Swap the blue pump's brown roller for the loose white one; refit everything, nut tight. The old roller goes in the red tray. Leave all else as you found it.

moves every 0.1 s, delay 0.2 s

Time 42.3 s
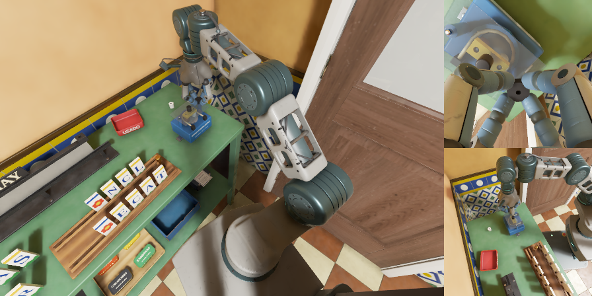C554 R474629400500600500560500580020t500481656i520500657m500520657r480500657e517573343

R500497500500443500500
R500497500500443500500
R500497500500443500500
R499497500499443500500
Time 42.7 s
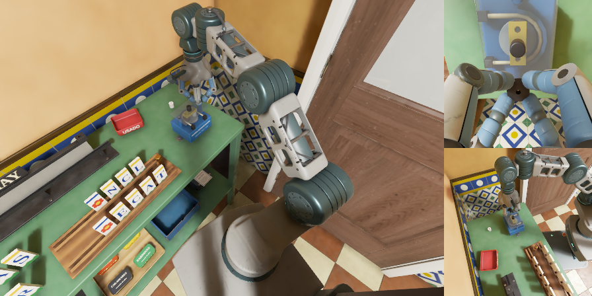C554 R474629400500600500481500598020t500481657i520500657m500520657r480500657e519574345

R499497500499443500500
R499497500499443500500
R500496500500444501500
R499496500500444501500
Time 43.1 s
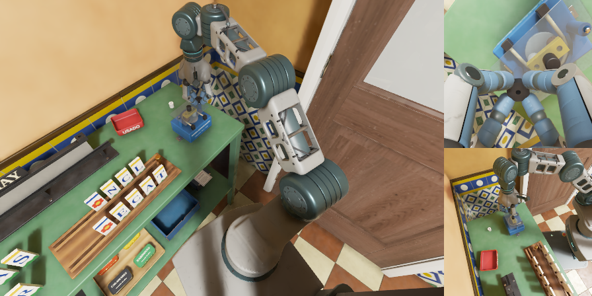C554 R474629400500600500415500552020t500481657i520500657m500520657r480500657e519573349

R499496499500443500500
R499496499500443500500
R500496500500443500500
R500496499500443500500e497497505
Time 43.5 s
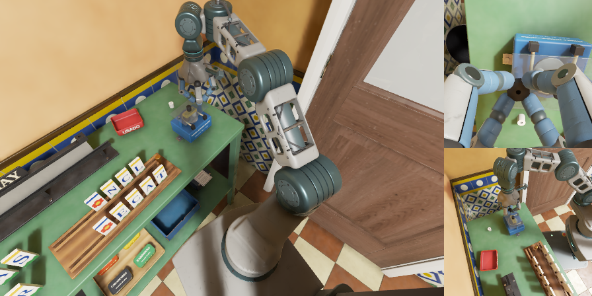C554 R474629400500600500404500472020t500481657i520500657m500520657r480500657e519573353

R500496499500443500500e499496500
R500496499500443500500e500496498
R500495499500445500500e500496498
R500495499501455500500e499497500
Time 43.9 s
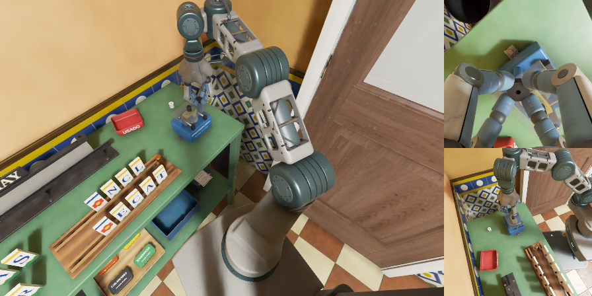C554 R474629400500600500456500410020t500481657i520500657m500520657r480500657e517573356

R500495499501467500500e500499498
R500495499500482500500
R500496500500493500500
hold
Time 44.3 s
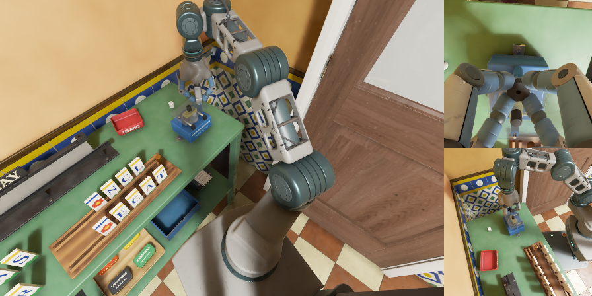C554 R474629400500600500520500402021t500481656i520500657m500520657r480500657e517572356

hold
R500495499500502501500t500513494i478500488m500478488r521500489
R500495499500505501500t500504498i492500497m500492497r507500497
R500496499501513500500t500499500i501500500m500501500r499500500
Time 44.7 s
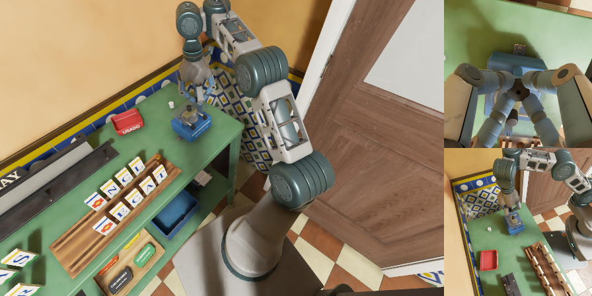C554 R474629400500600500527500404020t500481656i520500657m500520657r480500657e517572356

R500497499501524500500t500497500i503500500m500503500r497500500
R500498500500539500500t500496499i504500499m500504499r496500499
R501499500499551500500
R500501499499556500500t500498500i503500500
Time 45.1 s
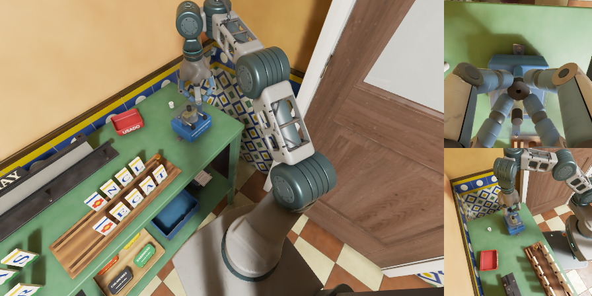C554 R473628400500600501508501400026t500478657i523500658m500523658r478500657e518572355

R500502499500557499500t500498501i502500500m500502500r498500500
R500501500500556499500r498500501
R500501500500556500500i501500500
R500501500501557500500t500499500
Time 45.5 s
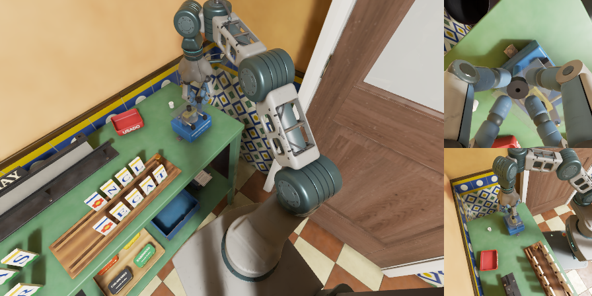C554 R473628400500600500444499417031t500475657i526500657m500525657r475500656e519572351

R501501500501557500500
R500501500500556500500
R500500500500556500500
R499499500500556500500
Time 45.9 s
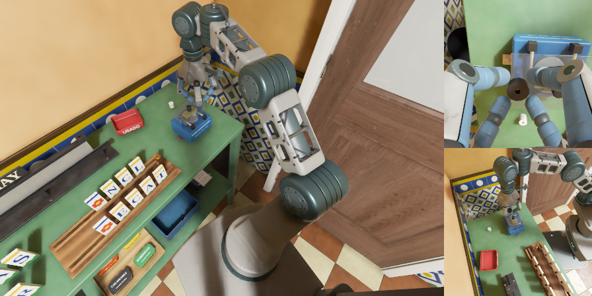C554 R473629400500600500401500485034t500474657i527500657m500526657r474500657e519572347

R500500499500556500500e497501495
R500499500500557500500e500504499
R500500500500557500500
R500500501500557500500e498500500
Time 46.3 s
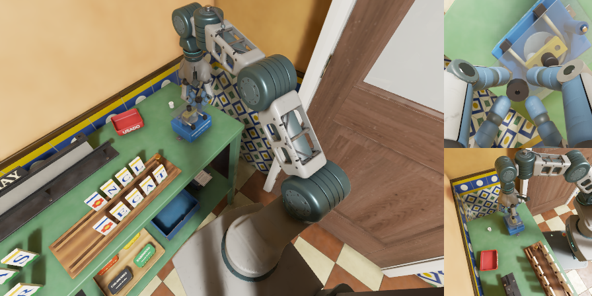C554 R474629400500600500429500570034t500473657i527500657m500526657r474500657e519571344

R500500500500556500500e499502501
R501499500500556500500e501503501
R501500500500557500500
R499501500500557500500e498497498
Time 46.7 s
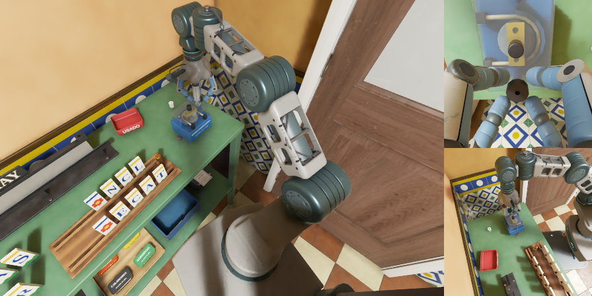C554 R474628400500600500503500600034t500473657i527500657m500526657r474500657e518572344

R499500499500557500500
R500499500500557500500
R500499500500557500500
R500501500500556500500
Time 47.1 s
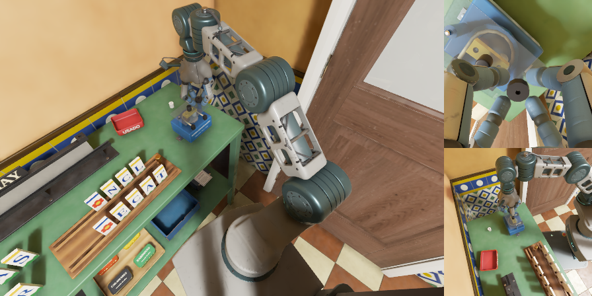C554 R474629400500600500576500565034t500473657i527500657m500526657r474500657e517572343

R500501500500556499500
R500500500500555499500e498496500
R499500500500553499500
R501500500501545500500
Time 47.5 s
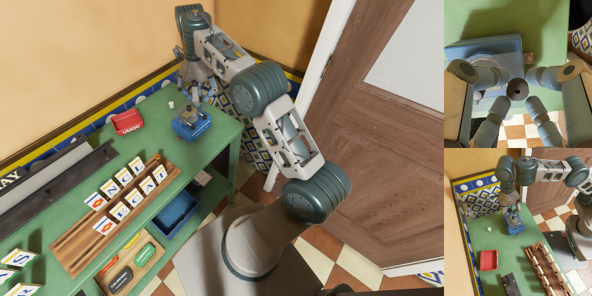C554 R474629400500600500599500488034t500473657i527500657m500526657r474500657e514573343

R499500499501534500500t500504500i495500500m500496500r505500500e500499497
R500501499500520500500
R502500500500507500500t500504500i495500500r505500500
R500501500500491500500t500504500i495500500m500496500r505500500
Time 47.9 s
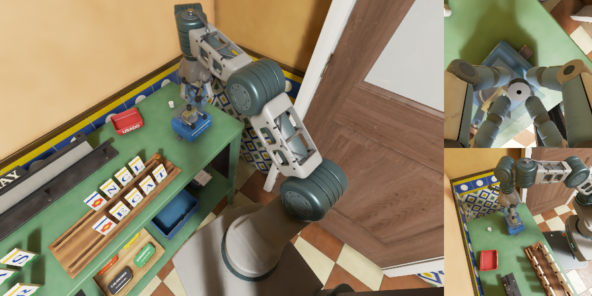C554 R473629400500600500571500430033t500474657i526500657m500526657r474500658e514573342

R499500500500477500500t500499500i499500500m500496500r501500500
R500499500500462500500t500501500m500501500r501500499
R500500500500450500500t500507497i488500495m500491496r511500495
R500500500500444500500t500515493i477500488m500480489r522500488
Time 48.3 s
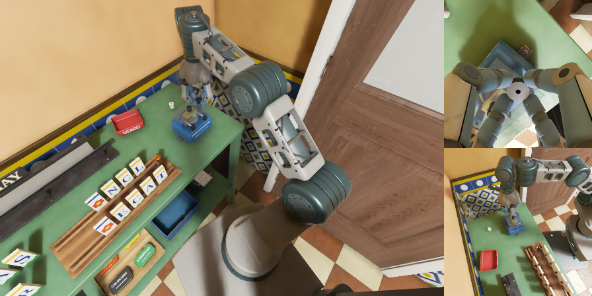C554 R474629400500600500577500436026t500477658i523500658m500522657r478500658e514574342

R500499500500443500500t500519489i469500481m500471483r530500482e503500502
R500498500500443500500t500518490m500473484e500502501
R500498500500443500500t500517491i471500482r528500483
R500498500500443500500e499502500
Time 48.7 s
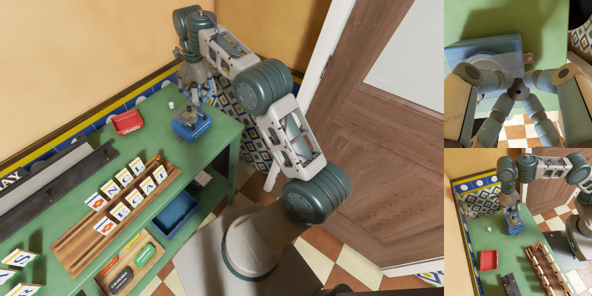C554 R474630400500600500600500507021t500480656i521500657m500520656r480500657e516572342

R500497500500443500500
R499497500500443500500e499503501
R499497500500443500500e501504503
R500500500500443500500
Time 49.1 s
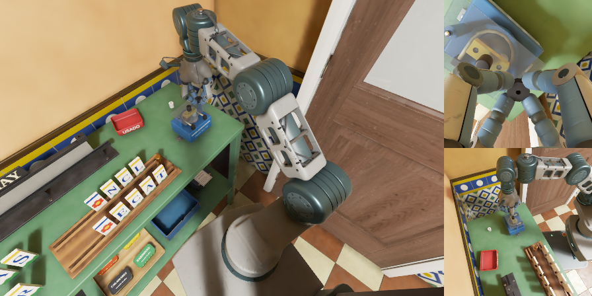C554 R474629400500600500562500578021t500480656i520500657m500520656r481500657e517572342

R500500500500442500500
R500500500500443500500
R500500500499443500500
R500500500499443500500
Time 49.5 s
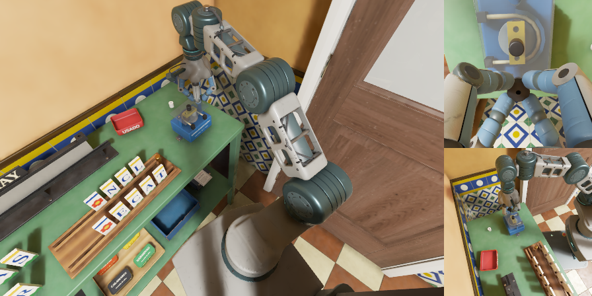C554 R474627400500600500483500599021t500480656i520500657m500520656r481500657e518572344

R500500500500443500500
R500500500500444500500
R500500500500444500500
R500500500499443500500
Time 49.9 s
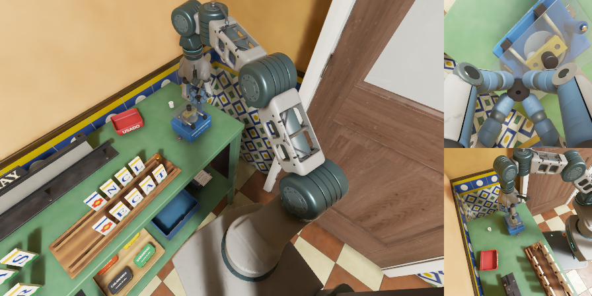C554 R474627400500600500416500554021t500480656i520500657m500520656r481500657e519572347

R500500500499443500500
R500500500500443500500
R500500500500443500500
R500499500500443500500
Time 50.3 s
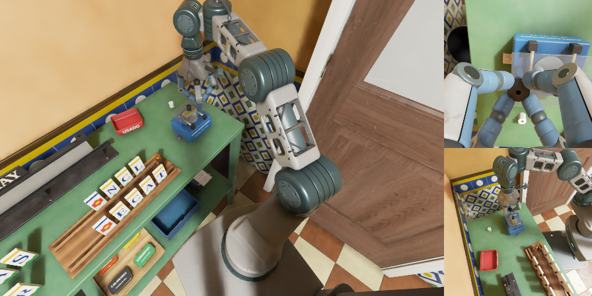C554 R474627400500600500403500474021t500480656i520500657m500520656r481500657e519571352

R500500500499444500500e497498507
R500500500500444500500e499499503
R501499499500444500500e499499502
R500500500500453500500e500501500
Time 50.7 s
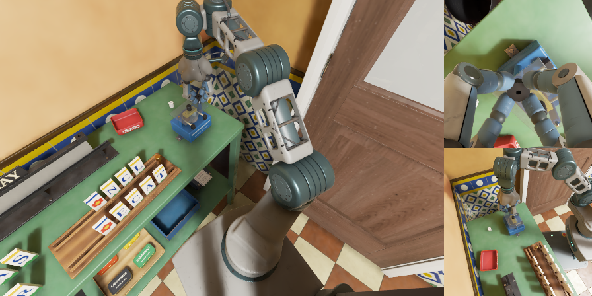C554 R474628400500600500454500411021t500480656i520500657m500520656r481500657e518571355

R500500500500466500500
R500499499500481500500e500500499
hold
R500500500
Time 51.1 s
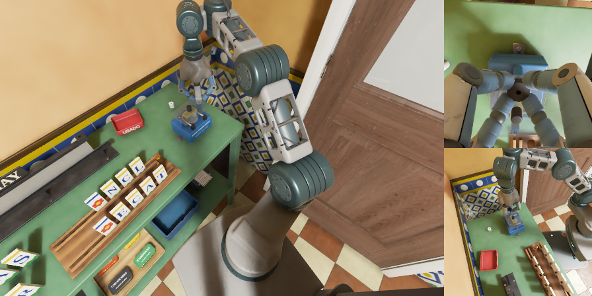C554 R474628400500600500520500402021t500480656i520500657m500520656r481500657e517572356

R500500500500500500500
hold
R500497500
R500491500
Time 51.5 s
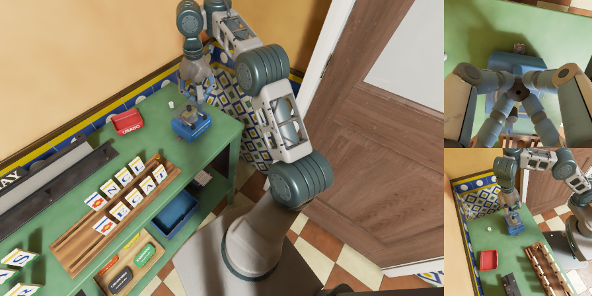C554 R474628400500600500526500403021t500480656i520500657m500520656r481500657e517571356

R499484502500502500500
R498478506500505500500
R495481512500509500500t500515492i472501483r528501483
R490491521500513499500
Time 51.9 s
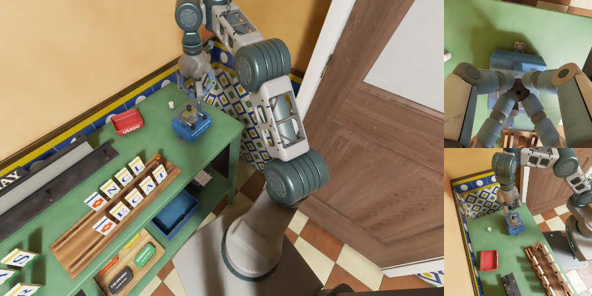C554 R473623400500600500524500403020t500481656i520500657m500520656r481500656e517568355

R487503528500516499500
R487511529501518500500i472501483r528501483
R490516526501519500500i472501483r528501483
R492519522501519500500i472501483r528501483
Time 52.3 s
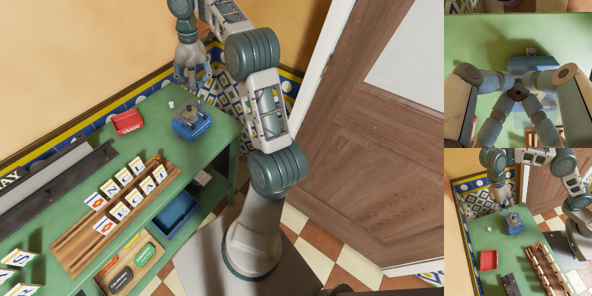C554 R469621409500600499505499400020t500481656i520500657m500520656r481500656e511563357

R492523518501519500500i472501483r528501483
R494526514501519500500i472501483r528501483
R496528511501519500500i472501484r528501483
R496530509501519500500i472501484r528501483
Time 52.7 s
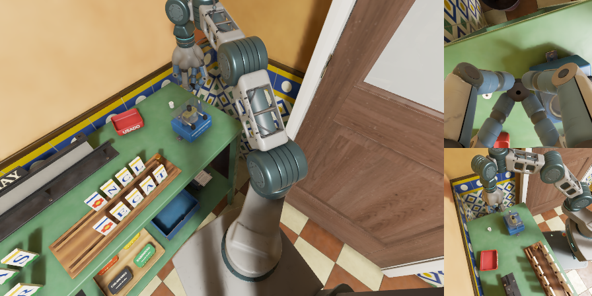C554 R466629418500600499477499403020t500481656i520500657m500520656r481500656e507571365

R497533507500518500500i472501484r528501483
R499536505500517500500t500515493i472502483r528502483
R499534502500514500500i472502483r528502483
R500528500501508500500i472502483r528502483
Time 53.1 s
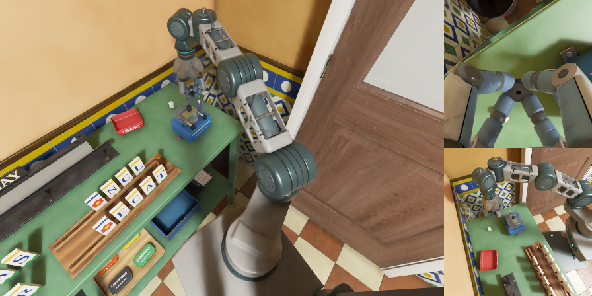C554 R464643421500600499452500412020t500481656i520500657m500520656r481500656e506584369

R500519500501503501500i472502483r528502483
R500513500i472502483r528502483
R500507500500500500500t500508496i484501492m500485493r516501492
R500504500t500501499i498500499m500499499r502500499
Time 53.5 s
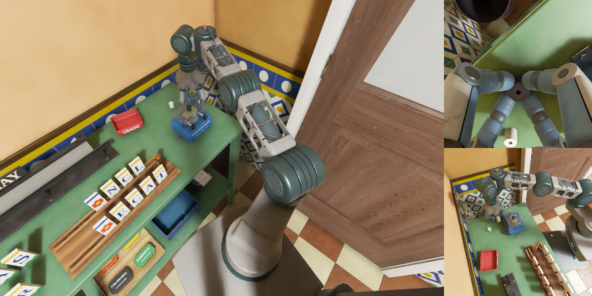C554 R464653422500600500443500418020t500481656i520500657m500520656r481500656e507597370

Rt500498500i502500500m500502500r498500500
Rt500496500i504500500m500504500r496500500
Rt500493500i508500500m500507500r492500500
Rt500491501i509500500m500509501r490500500
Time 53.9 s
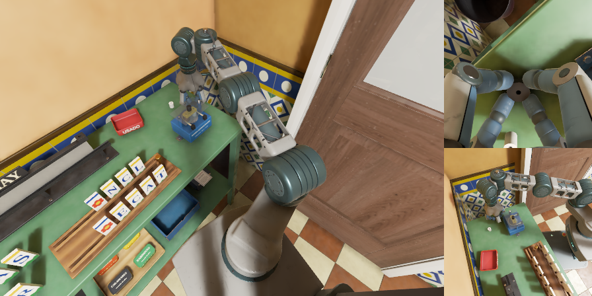C554 R464655422500600500443500418024t500479656i522500657m500522656r479500657e507599370

Rt500494501m500506501
Rt500497501i506500501r495500501
Rr499500501
R499501500i501500501
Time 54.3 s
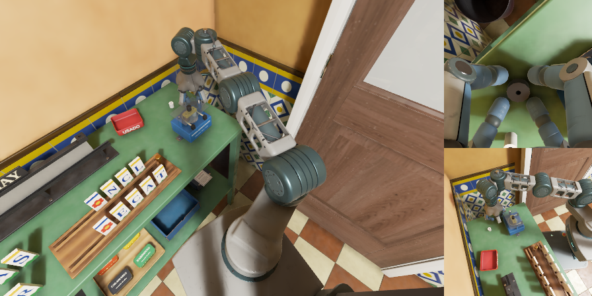C554 R464655422500600500443500418039t500471657i530500657m500529657r470500657e507599370

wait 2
R500496500i499500500
R500487500t500504500i495500500m500496500r505500500
R500473500500502500500i494500500
R500463499500505500500t500504500m500496500r505500500
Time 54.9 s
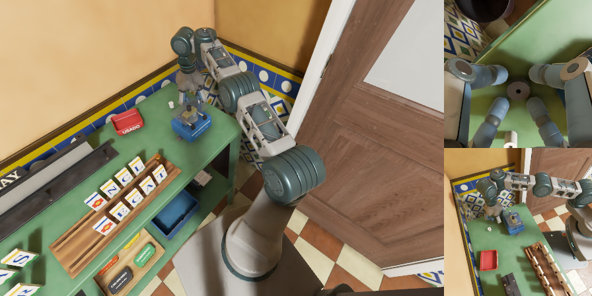C554 R464653422500600500443500418040t500470657i531500658m500529657r470500658e507598370

R500458496500511500500t500502499i496500498m500497499r504500498
R500458493500516500500t500508497i487500495m500488495r513500495
R500462489500518500500t500503499i494500498m500495498r506500498
R500467486500519500500t500507497i487500495m500488495r512500495
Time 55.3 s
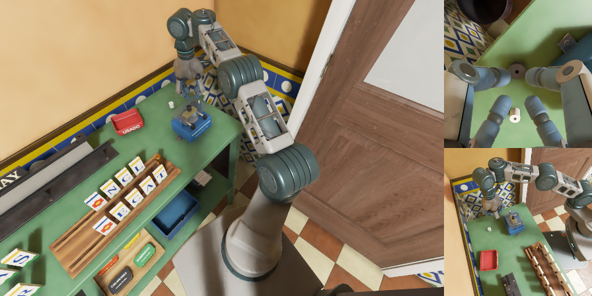C554 R464638421500600500434500425031t500475657i525500657m500525657r476500657e507584368

R501473481500519500500t500496502i505500503m500506503r495500503
R501478477500519500500t500497502m500506503r493500503
R501484473500518499500
R501489470499518499500
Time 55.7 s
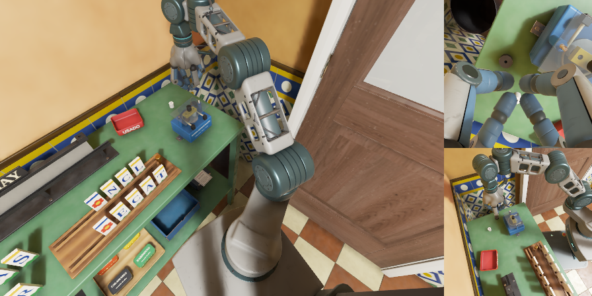C554 R464625414499600500416500445021t500479656i517500655m500518655r483500655e507570361

R502494467499519500500
R502499465500519500500i501500500
R502507465500517500500e514506471
R501514468499515500500
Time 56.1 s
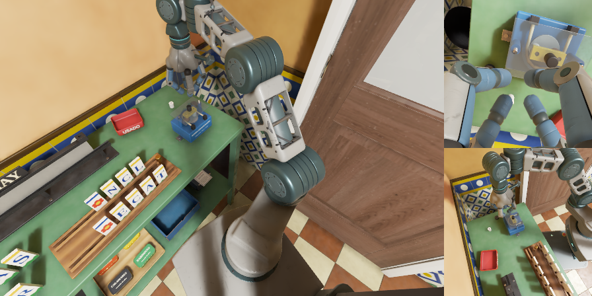C554 R465621401500600500404500471029t500476657i523500658m500524657r477500657e512565351

R500518478499511500500
R499519490500506500500
R500516498
R500511499500501500500t500504500i495500500m500496500r504500500
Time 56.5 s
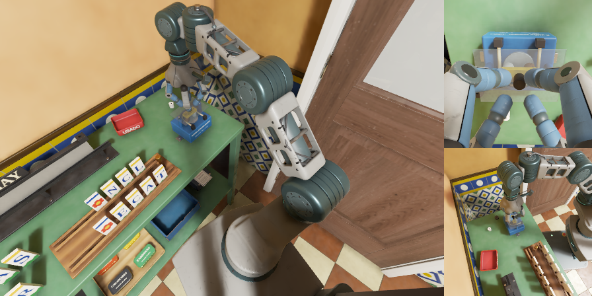C554 R465627390500600500401500490029t500476657i524500658m500524657r477500657e516570341

R500506500
R500502500499499500500t500505500i495500500r504500500
Rt500505500i495500500m500496500r504500500
Rt500505500i495500500m500496500r504500500
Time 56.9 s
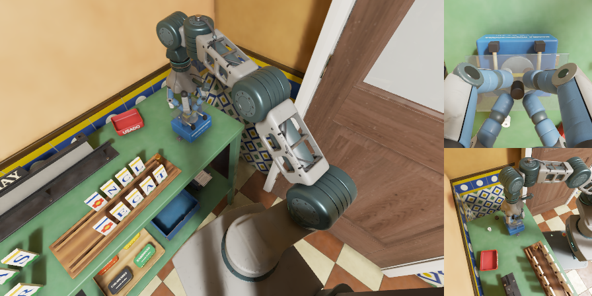C554 R465630390500600500400500491023t500479657i520500657m500521657r479500657e516575341

Rt500505500i495500500m500496500r504500500
Rt500503500i495500500m500496500r504500500
Rt500499500i500500499m500496500r499500500
Rt500505497i493500496m500494497r507500496
R500502501t500512493i482500490m500484491r518500490
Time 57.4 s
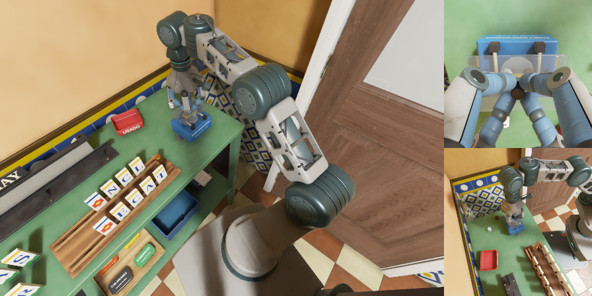C554 R465630390500600500400500490014t500484658i515500658m500517658r483500658e516574341

R500498501t500519489i473500483m500475483r527500483
R500491500t500519489i471500482m500473483r528500483
R498480499i472500482m500474483
R495470499r527500483
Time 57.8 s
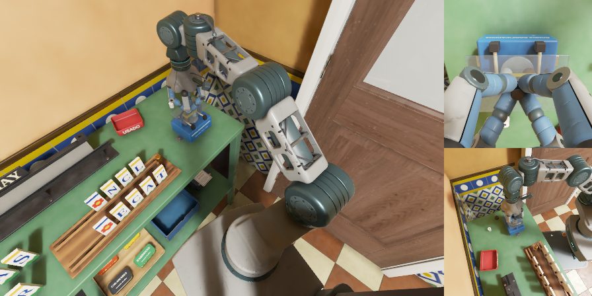C554 R465630390500600500400500490010t500485656i514500657m500515656r484500656e516573341

R485471495
R469481488
R455493483
R448503481
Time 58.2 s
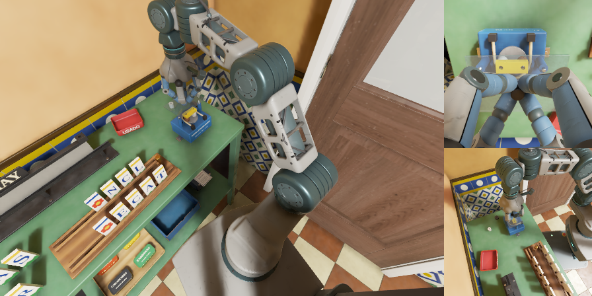C554 R461619388500600500400500490010t500486656i514500657m500515656r485500656e514563341

R448512481
R451522481
R457532483e470518496
R465542486501500501500
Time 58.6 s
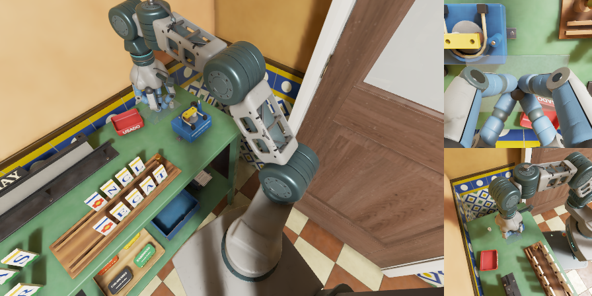C554 R440622380501600499400501490010t500486656i514500657m500515656r485500656e501563341

R474547490
R484550494
R492545497
R497534499
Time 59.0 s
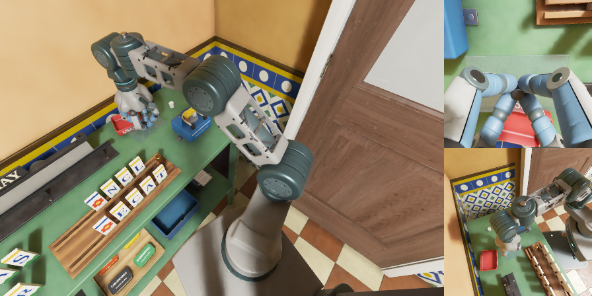C554 R427639375500600500400500490010t500486656i514500657m500515656r485500656e490570340

R500522500
R501514500
R500507500t500509495i485500492m500486492r514500492
R500503500t500501500i499500500m500501500r499500500
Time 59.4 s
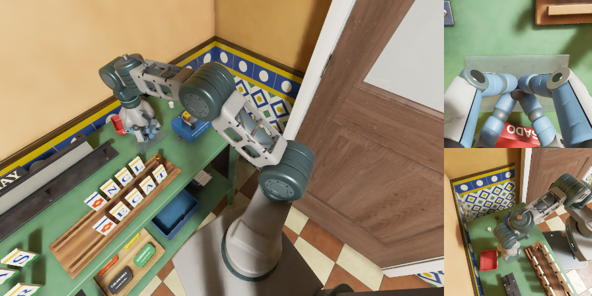C554 R425653374500600500400500491010t500486656i514500657m500515656r485500656e488574341

R500502500t500498500i502500500m500502500r498500500
Rt500496500i504500500m500504500r496500500
Rt500492500i509500500m500507500r493500500
Rt500491500i511500500m500508500r492500500
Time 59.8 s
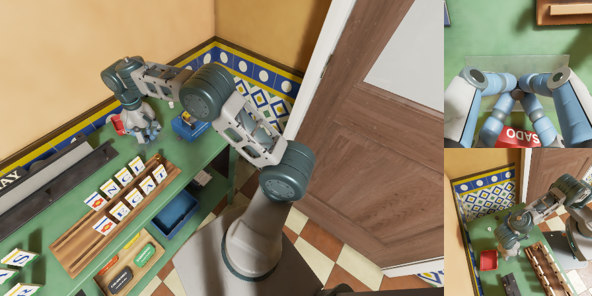C554 R425654375500600500400500490014t500484657i515500657m500517657r482500657e487575341

R501501500t500491501i511500501m500507501r491500501
Rt500494501i509500501m500506501r493500501
R501497500t500495501
R500491500t500499499i500500499m500499499r501500499
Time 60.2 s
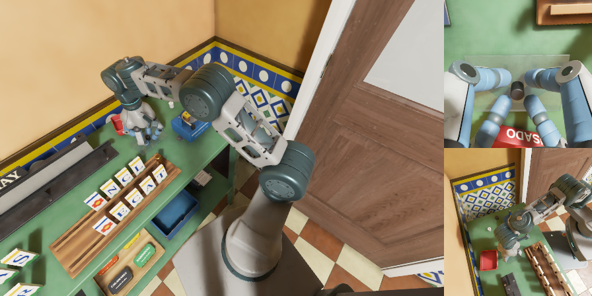C554 R425654375500600500400500490030t500475657i525500657m500524657r475500657e488575341

R501479501t500500499i498500499m500499499r502500499
R502468501t500497500i502500500m500503500r498500500
R509460503t500493501i507500501m500509501r492500501
R516456506t500492501i509500501m500510501r491500501
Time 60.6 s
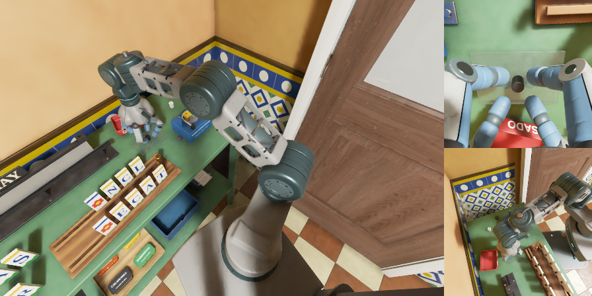C554 R426648375500600500400500490033t500473656i527500656m500525657r474500657e488573341

R527460510e520489500
R536468514
R543477517i501500500
R547485518
